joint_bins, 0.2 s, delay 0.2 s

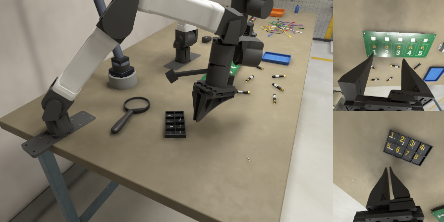R joints 44 43 65 80 99 -24, 364 -71 45, 1 -21 -98, -93 36 -9, 8. L joints 14 -1 109 74 92 15, 265 241 107, -3 4 -100, -1 100 4, 75. Camera 633 -535 436, -51 64 -57, 79 62 -2

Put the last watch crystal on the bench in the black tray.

108 138 106 128 118 179 50 128 128 128 128 128 128 255
